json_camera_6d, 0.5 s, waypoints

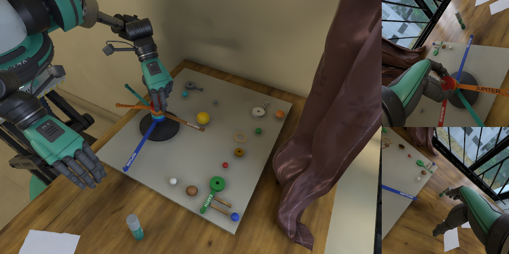R -248 83 560, 0 67 74, 86 37 -34, 96, tips 15 -12 123, 21 106 124, 4 106 125, -13 107 122, -28 104 102. L -110 -74 781, 1 67 74, -47 -65 60, 36, tips 15 -20 124, 23 -70 125, 6 -71 125, -10 -42 56, -22 -42 51. Base. Camera 641, 0 -68 -74
{"right": {"position": [-0.248, 0.083, 0.560], "rotation": [0.502, -0.640, 0.581, 0.865, 0.372, -0.338], "gripper": 0.096, "thumb": [0.015, -0.012, 0.123], "index": [0.021, 0.106, 0.124], "middle": [0.004, 0.106, 0.125], "ring": [-0.013, 0.107, 0.122], "little": [-0.028, 0.104, 0.102]}, "left": {"position": [-0.110, -0.074, 0.781], "rotation": [-0.884, 0.350, -0.311, -0.468, -0.653, 0.596], "gripper": 0.036, "thumb": [0.015, -0.020, 0.124], "index": [0.023, -0.070, 0.125], "middle": [0.006, -0.071, 0.125], "ring": [-0.010, -0.042, 0.056], "little": [-0.022, -0.042, 0.051]}, "base": [0.000, 0.000, 0.000]}

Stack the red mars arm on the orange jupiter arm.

{"right": {"position": [-0.248, 0.084, 0.560], "rotation": [0.502, -0.638, 0.584, 0.865, 0.371, -0.339], "gripper": 0.096, "thumb": [0.015, -0.012, 0.123], "index": [0.021, 0.106, 0.124], "middle": [0.004, 0.106, 0.125], "ring": [-0.013, 0.107, 0.122], "little": [-0.028, 0.104, 0.102]}, "left": {"position": [-0.110, -0.076, 0.778], "rotation": [-0.882, 0.350, -0.317, -0.472, -0.649, 0.597], "gripper": 0.039, "thumb": [0.015, -0.019, 0.124], "index": [0.024, -0.071, 0.125], "middle": [0.006, -0.073, 0.125], "ring": [-0.011, -0.043, 0.056], "little": [-0.021, -0.041, 0.052]}, "base": [0.000, 0.000, 0.000]}
